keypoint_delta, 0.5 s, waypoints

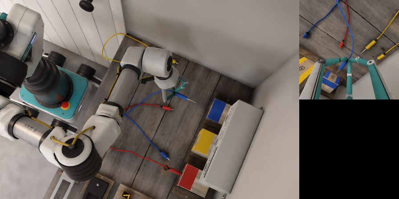R 88 1421 319, 22 97 -9, 34 1 94, 2, tips 0 -13 199, 2 2 198, -6 5 198. Base. Camera 1508, 0 98 20, 100 0 0

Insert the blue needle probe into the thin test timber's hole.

R536518489504501505501500497t500511496i488492494m511492495 B500500500
